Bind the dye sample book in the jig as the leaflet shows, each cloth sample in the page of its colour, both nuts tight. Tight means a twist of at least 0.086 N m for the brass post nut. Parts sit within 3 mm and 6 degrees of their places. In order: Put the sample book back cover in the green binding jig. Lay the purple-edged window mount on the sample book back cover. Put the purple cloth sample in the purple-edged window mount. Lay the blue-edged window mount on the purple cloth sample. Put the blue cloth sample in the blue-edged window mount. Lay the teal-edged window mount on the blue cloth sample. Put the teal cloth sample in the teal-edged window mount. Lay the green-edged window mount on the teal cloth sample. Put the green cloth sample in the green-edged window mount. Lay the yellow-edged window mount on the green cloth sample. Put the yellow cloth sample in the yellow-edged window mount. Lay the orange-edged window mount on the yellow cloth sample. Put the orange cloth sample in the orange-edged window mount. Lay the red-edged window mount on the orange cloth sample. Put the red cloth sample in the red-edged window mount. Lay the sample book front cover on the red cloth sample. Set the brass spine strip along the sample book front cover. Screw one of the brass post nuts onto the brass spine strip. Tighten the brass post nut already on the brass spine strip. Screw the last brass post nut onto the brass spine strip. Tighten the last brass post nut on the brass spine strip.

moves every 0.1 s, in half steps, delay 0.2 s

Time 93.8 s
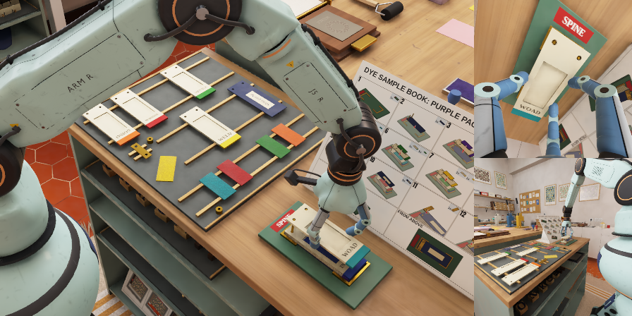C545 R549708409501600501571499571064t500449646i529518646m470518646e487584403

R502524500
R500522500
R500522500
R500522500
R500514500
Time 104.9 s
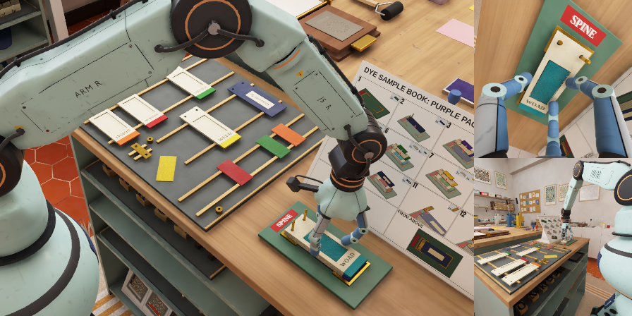C545 R548713408494600495569507572057t500452649i527516646m473516646e490589404

R500500500t500490498i504501501m493503502
R500486500i501501501m493504502
R500472500i498500500m495504501
R496460501m502500499
R491456509m505498499
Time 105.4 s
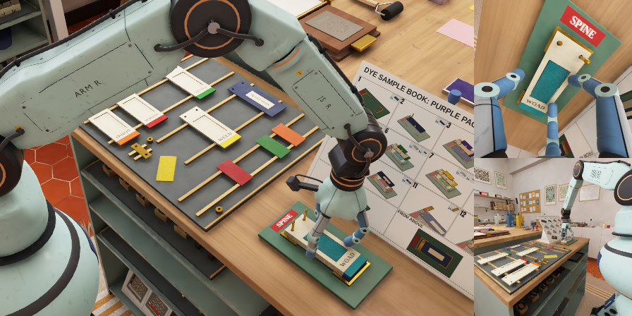C545 R548712408495600495569507572074t500440647i533517647m467518648e490588404

R474462522
R458474538500500500500i499500500
R441484556500500498500
R431492566
R426498570502500500500
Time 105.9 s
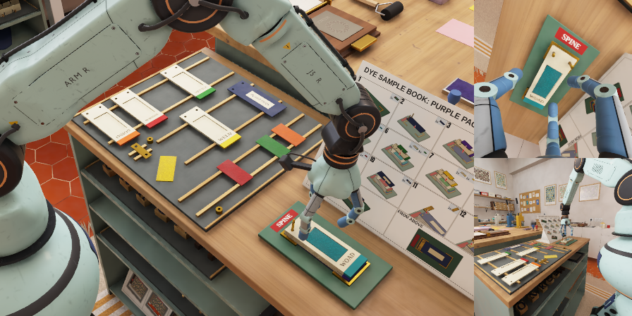C545 R543702413495600495569507572071t500438647i530517647m470517647e483580406

R426500572
R430502576502500500500
R435502581
R442502586502500500500
R447504591
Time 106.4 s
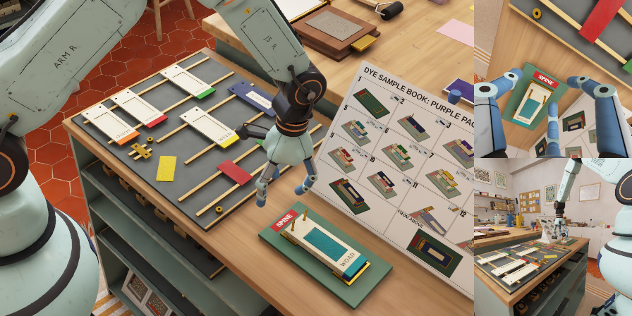C545 R523701432496600496569505572071t500438647i530517647m470517647e473572416

R453506592502500500500
R459506593
R461504595502500500500
R461504597
R461504597502500498500
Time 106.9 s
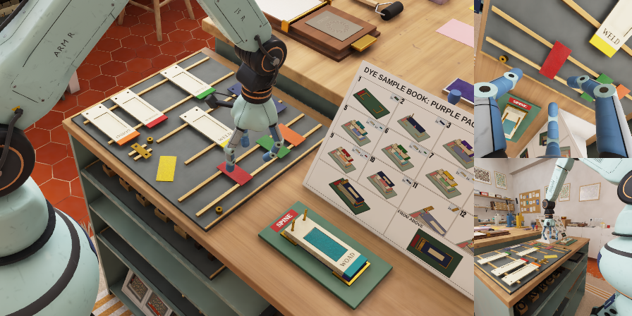C545 R509702458497600497569505572071t500438647i530517647m470517647e466572428

R461506595
R461506597
R461506595504500501500
R461504595
R461504595502500498500
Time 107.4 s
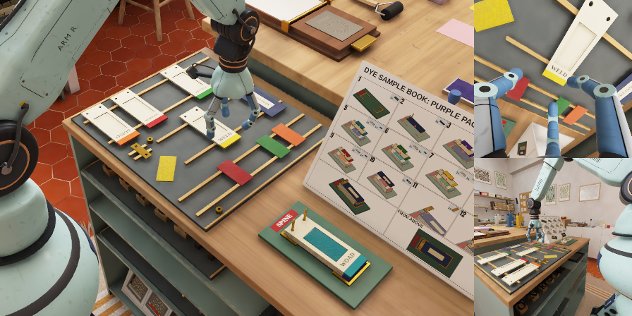C545 R499704485498600497570504572071t500438647i530517647m470517647e460578442

R461506595
R461506595
R461506595
R461504597504500499500
R461504595
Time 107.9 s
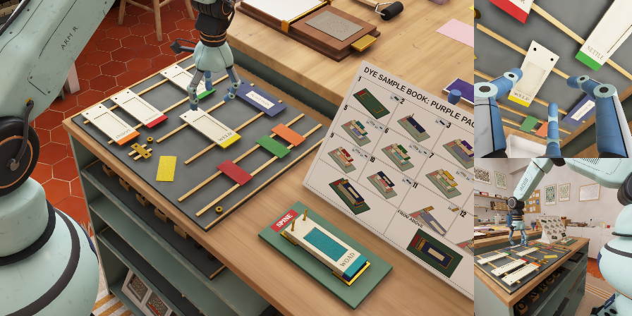C545 R488705511499600498570503572071t500438647i530517647m470517647e454587455

R461506593
R464514588
R470520576502502498500
R480524553
R487526530
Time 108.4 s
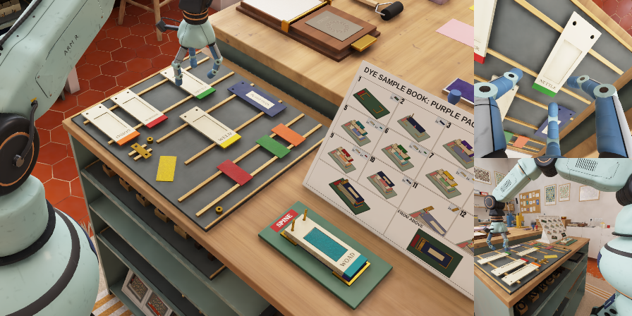C545 R477707537499600499570501572071t500438647i530517647m470517647e447603467

R496518512
R500506502
hold
hold
R502510498
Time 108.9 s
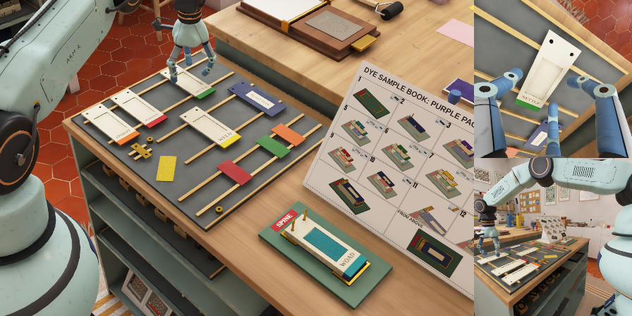C545 R474712545500600500570500571071t500438647i530517647m470517647e445613471

R502518498
R502522498
R502522500
R500518500
R500512500
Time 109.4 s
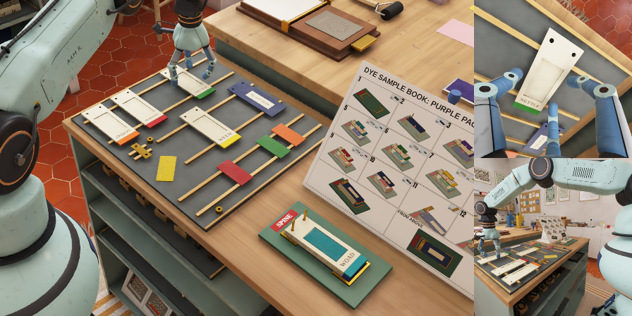C545 R475715545500600500570500571071t500438647i530517647m470517647e446615472

R500506500
hold
hold
Rt500511499
hold
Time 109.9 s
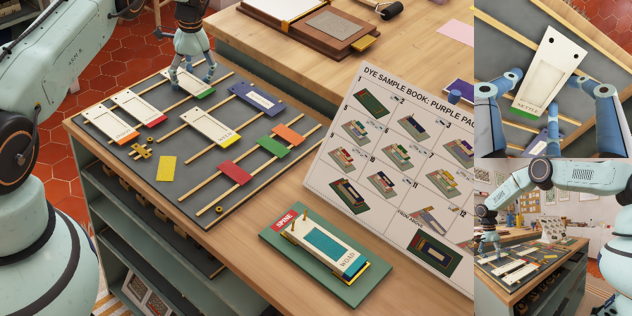C545 R475718545500600500570500571071t500438647i530517647m470517647e446617472

hold
Rt500506500
Rt500508500i500498500m501498499
Rt500510501m502497499
Rt500511501i499496500m502495499
Rt500511500i499494499m502493498
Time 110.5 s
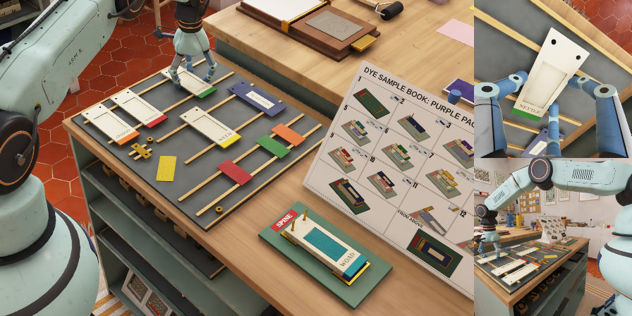C545 R475718545500600500570500571065t500448646i530518647m470519647e446617472

Rt500511499i499492499m502491498
hold
hold
R500494500
R500486500
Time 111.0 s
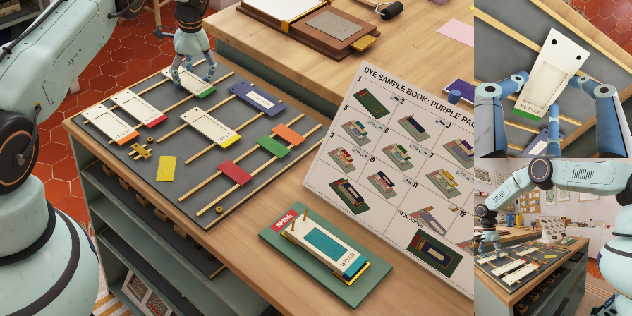C545 R475718545500600500570500571064t500449647i530518647m471518646e446617472

R500474500
R500466500
R500464500
R500468500
R500480500
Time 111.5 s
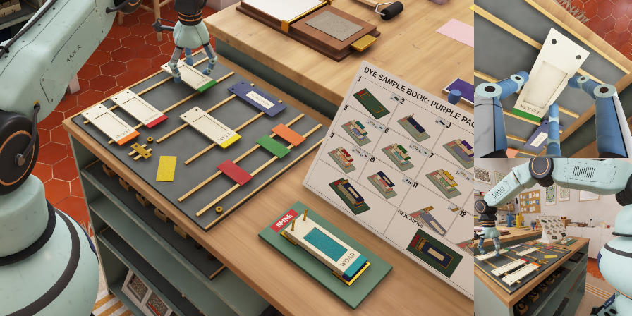C545 R475712545500600500570500571064t500449647i530518647m471518646e446613471

hold
hold
R509498481
R516498460
R526494437
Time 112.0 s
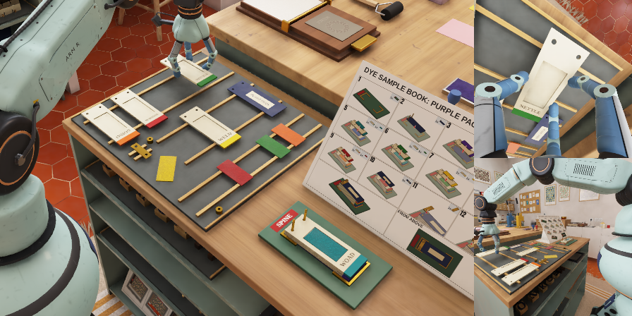C545 R475708544500600500570500571064t500449647i530518647m471518646e445611471

R533494420
R538492409
R541492405
R541492405
R541494405
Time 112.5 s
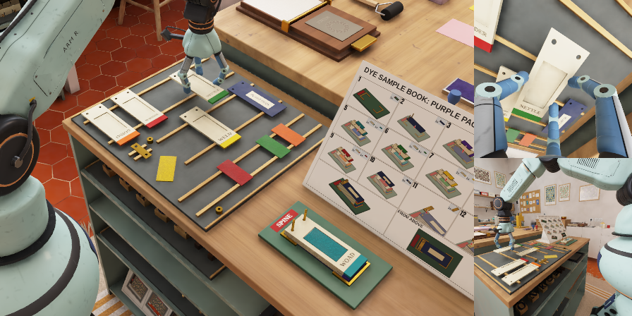C545 R483707524500600501570499571064t500449647i530518647m471518646e450595462

R539494403
R539494403
R541492403500500502500
R541492403
R541494403
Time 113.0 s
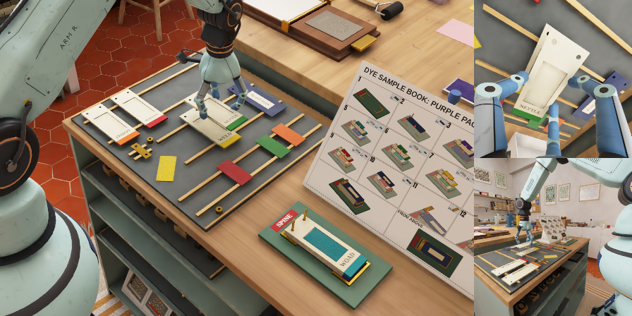C545 R494705497500600501570500571064t500449647i530518647m471518646e457582449

R541494405
R541494405
R541494403
R539492403
R539492405
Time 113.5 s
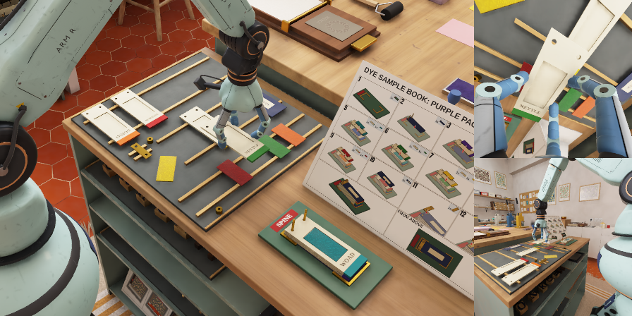C545 R506703470499600501570500571064t500449647i530518647m471518646e463574435

R541494405
R545494406
R551494407
R557496410498502500500
R564498417
